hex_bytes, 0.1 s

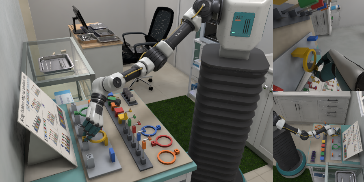R -211 603 726, -59 75 -30, 42 -3 -91, 5, tips 16 32 124, 16 60 126, 7 45 63, -10 43 56, -22 42 51. Base. Camera 686, 0 48 88, 100 1 0

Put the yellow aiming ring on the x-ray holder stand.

800800800800800800FFF7F175E8357E48A683B800800800800800800800800800800800800
